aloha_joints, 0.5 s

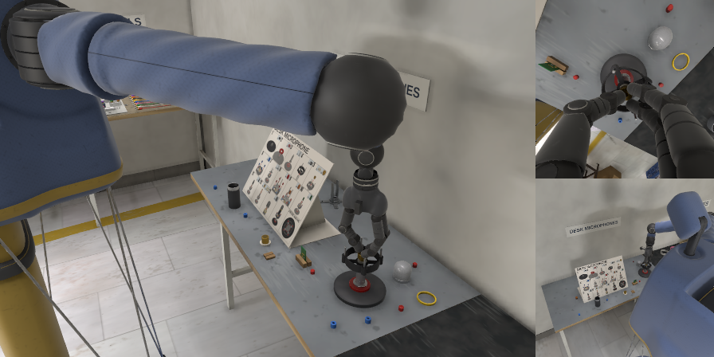R joints 86 67 -106 108 -72 -10 -163, 637 -500 144, 1 -3 -100, 38 -92 4, 0, tips 0 -10 175, 15 13 178, -15 13 178. Torso joints 871. Base. Camera -54 -1106 797, 49 74 -45, 82 -57 -3
[1.494, 1.173, -1.855, 1.888, -1.254, -0.178, -2.837, 0.00, 0.000, -0.010, 0.175, 0.015, 0.013, 0.178, -0.015, 0.013, 0.178, 0.871, 0.000, 0.000, 0.000]

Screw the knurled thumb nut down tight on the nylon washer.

[1.466, 1.161, -1.832, 1.869, -1.266, -0.177, -2.476, 0.00, 0.000, 0.023, 0.154, 0.015, -0.017, 0.162, -0.015, -0.017, 0.163, 0.871, 0.000, 0.000, 0.000]
